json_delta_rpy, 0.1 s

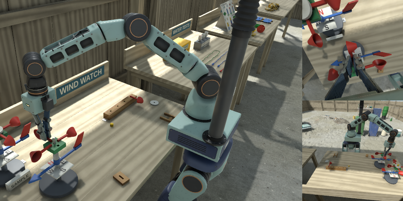R 458 447 232, -2 -2 -100, -2 -100 2, 7. Base. Camera -249 1006 919, 39 -76 -52, -86 -50 9

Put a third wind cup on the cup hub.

{"arm": {"grip": 0.20}}
